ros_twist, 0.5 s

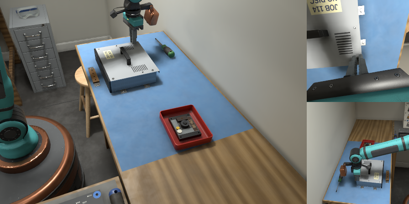R 679 -22 72, -1 1 -100, 3 100 1, 8. Camera 195 -957 633, 40 62 -67, 85 -52 3

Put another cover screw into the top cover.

twist: {linear: {x: 0.000, y: 0.000, z: 0.000}, angular: {x: 0.00, y: 0.00, z: -2.10}}
gripper: {position: 0.000}
